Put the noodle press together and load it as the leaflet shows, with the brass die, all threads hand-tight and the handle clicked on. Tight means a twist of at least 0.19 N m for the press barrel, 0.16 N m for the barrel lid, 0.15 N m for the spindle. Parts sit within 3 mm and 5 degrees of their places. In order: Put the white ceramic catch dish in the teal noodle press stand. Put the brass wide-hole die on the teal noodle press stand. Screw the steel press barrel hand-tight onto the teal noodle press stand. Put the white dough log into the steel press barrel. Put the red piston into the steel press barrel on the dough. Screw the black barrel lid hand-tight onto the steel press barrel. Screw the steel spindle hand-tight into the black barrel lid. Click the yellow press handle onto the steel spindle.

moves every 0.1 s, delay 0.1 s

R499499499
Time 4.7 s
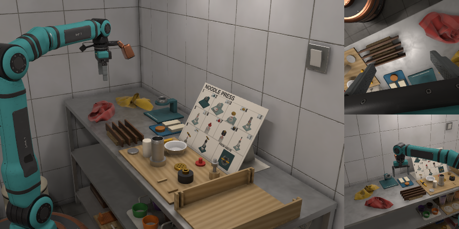C521 R418620684500600500465500594110

R504501502500501500500
R511505507500503500500
R524511515500507500500
R537517524501511500500
R548523531501515500500
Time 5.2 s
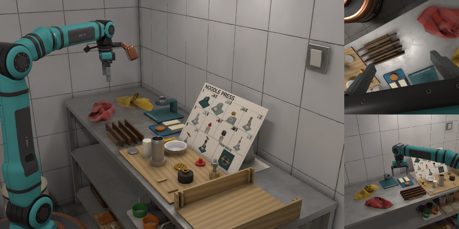C521 R425624689500600500473500596110

R554526535500518500500
R557527536500520499500
R557527536500521499500
R557527536500522499500
R557527537500522500500
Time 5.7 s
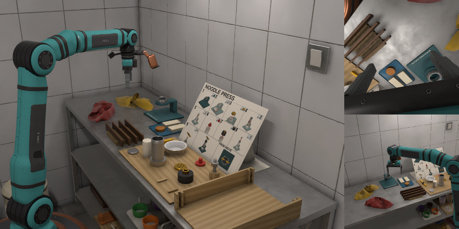C521 R451637706500600500504500600110

R558527537500522500500
R557527537501521499500
R556527536501519499500
R553525534501517499500
R545521528500514499500
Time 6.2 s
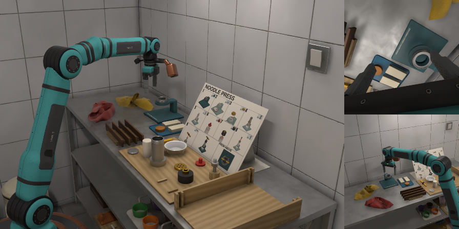C521 R478650724500600500536500593110

R533515521500510499500
R518508512
R508502505501502500500
hold
hold
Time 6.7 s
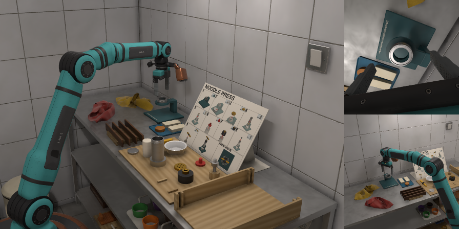C521 R487655730500600500544500590110

R499499499
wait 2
R499498498
R499497498
R499496498
R499497498
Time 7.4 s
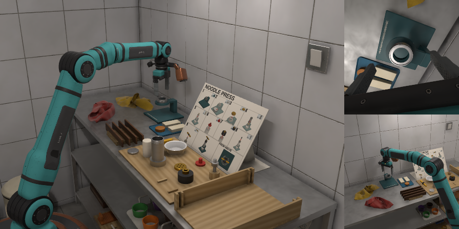C521 R487655730500600500544500590110

hold
hold
hold
R500504498500500500470
R500511498
R501520498
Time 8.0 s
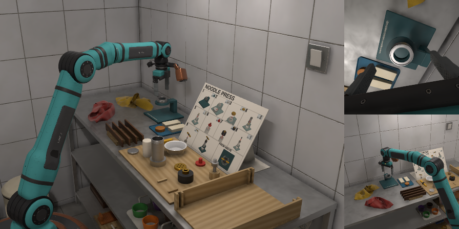C521 R487656730500600500544500590100

R500525498
R500523498
R500517498
R500508498
hold
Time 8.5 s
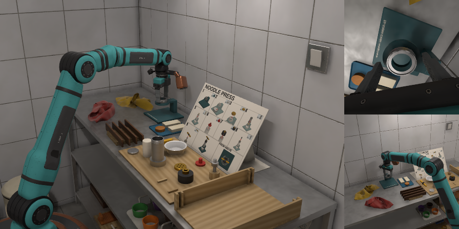C521 R487666729500600500544500590080

R499499499
R499498499500500499460
R499499499500500499460
R499498499500500500460
R499498499500500500490
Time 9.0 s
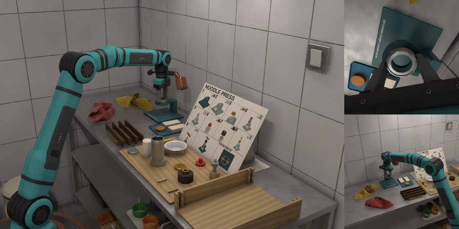C521 R487666729500600500544500590057

R499498499500500500490
R499498499500500500490
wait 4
R497494497
R493491495
R484490490
R477491485
R477495485
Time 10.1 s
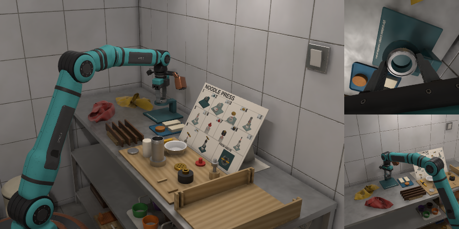C521 R484666728501600501545499589057

R483499489
R491500493
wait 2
R496500496
hold
R496500496499499501523
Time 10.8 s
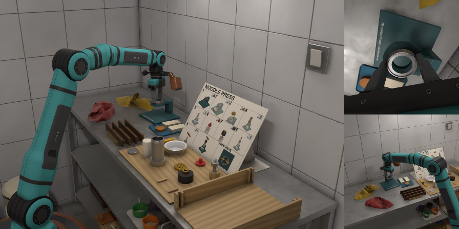C521 R480666726501600501545499589057

hold
hold
hold
hold
hold
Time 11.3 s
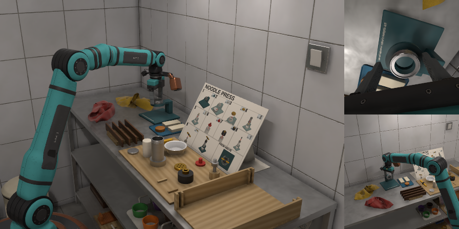C521 R480666725500600500544500590080

hold
R499490499
R500481497500501500500
R502474488
R505472475500501500530
R509472457500501500500
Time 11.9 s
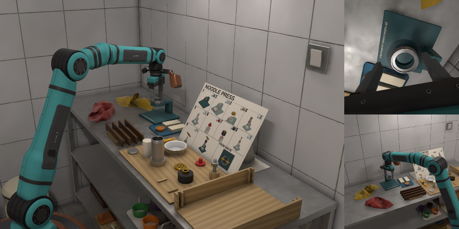C521 R480660723500600500545500589080

R512473442500502500500
R515479432500502500500
R515483429500502500500
R516488428500502500500
R516491428500502500500
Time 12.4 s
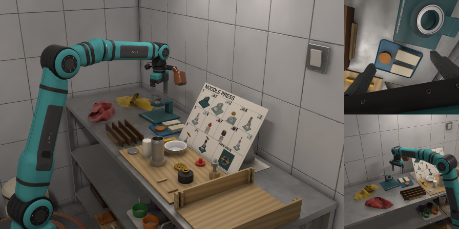C521 R487650695500600500547500588110

R516496428500502500500
R516500428499502500500
R516505428499502499500
R516508428499502499500
R515513428500502499500
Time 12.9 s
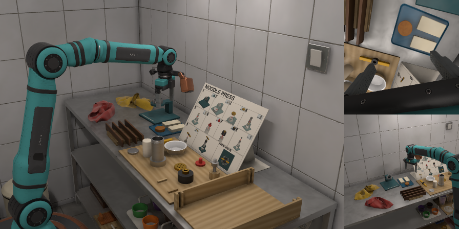C521 R494651663500600501550500586110

R515519430499502500500
R515526432499502500500
R515531435499502500500
R513535441
R511537448499502499500
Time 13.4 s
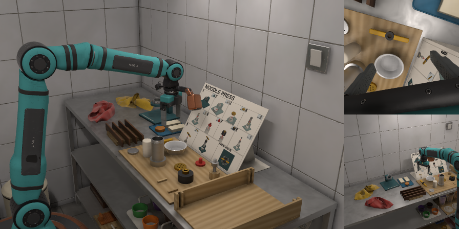C521 R502661632499600501553500585110

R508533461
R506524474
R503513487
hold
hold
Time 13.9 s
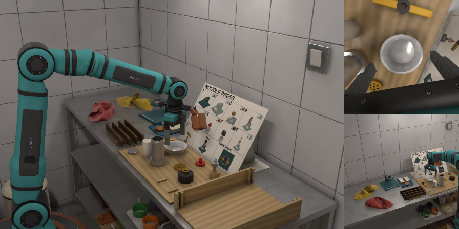C521 R505673618500600500554500584110

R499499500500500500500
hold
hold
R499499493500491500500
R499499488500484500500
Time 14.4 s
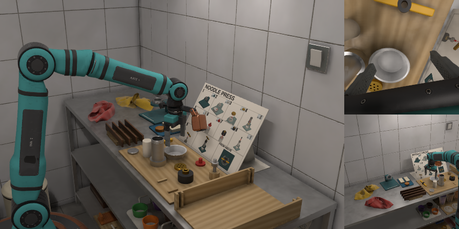C521 R505674618500600500554500584110

R499499488500485500500
hold
hold
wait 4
R500499501
hold
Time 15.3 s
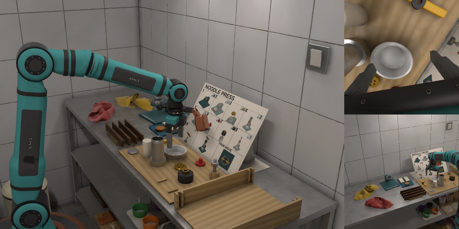C521 R505674614500600500540500592110

hold
hold
R498499492500492500500
R498499485500483500500
R498498480500477500500
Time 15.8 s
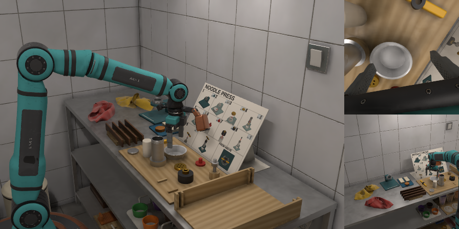C521 R505674614500600500538500592110

R499498481500478500500
R499499487500485499500
R499499494
hold
R499498500500500500500
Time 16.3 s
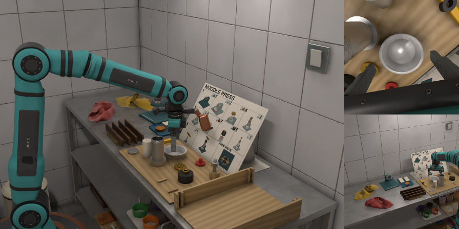C521 R505674607500600500511500599110

hold
R499500500
R499508500
R499517500
R500522500
R499520500
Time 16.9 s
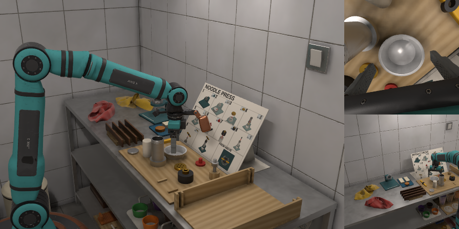C521 R505678607500600500511500599110

R499513500
hold
hold
hold
R499499499500500500460
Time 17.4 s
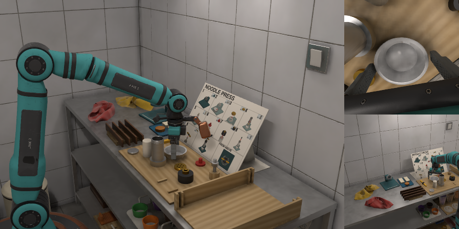C521 R505682607500600500511500599110

R499499499500500500460
R499499500500500500460
R500499500500500500490
R500499500500500500490
R500499500500500500490
R499499500
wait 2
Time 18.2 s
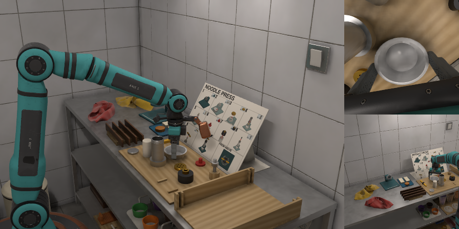C521 R505682607500600500511500599099

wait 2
R499490500
R499482500
R499475499
R499476499
R499483500
R499491500
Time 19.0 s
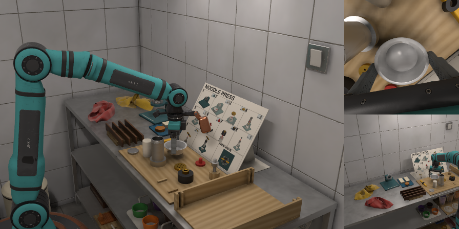C521 R505675607500600500511500599099

hold
hold
hold
R497494507500499500500
R493489517500497500500
R487482533500494500500
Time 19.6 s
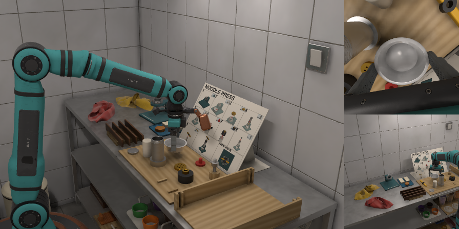C521 R505673608500600500511500599099

R480480546500492500500
R475481557501490500500
R472484563501489500500
R471489566501487500500
R470494567501486500500
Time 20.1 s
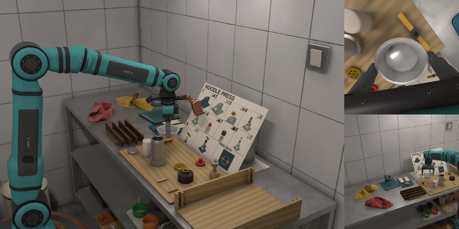C521 R496666629500600500498500600099

R469499567501486501500
R469502567501486501500
R470505567501486500500
R470508566501485500500
R471510566501485500500
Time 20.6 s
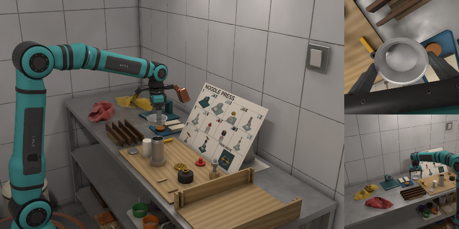C521 R481666663501600500473501596099

R472512567501485501500
R473514567501486501500
R475515567501487501500
R478517566501488500500
R483517565501489500500
